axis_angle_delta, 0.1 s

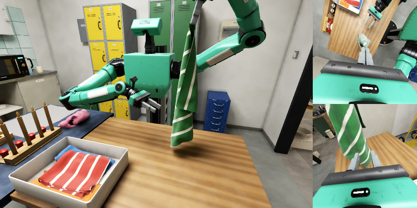R 467 160 234, 24 92 -32, 97 -26 -1, 36. L 451 302 593, 5 -24 -97, -98 -21 0, 2. Base. Camera 1081 338 516, -89 -25 -38, -27 96 0

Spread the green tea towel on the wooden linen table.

right position: 1.1 1.9 2.8; rotation: 0.19 -0.09 0.98 2.1
left position: 0.0 0.0 0.0; rotation: 0.04 -0.75 -0.66 0.1; gripper: 0.0
base: 0.0 0.0 0.0
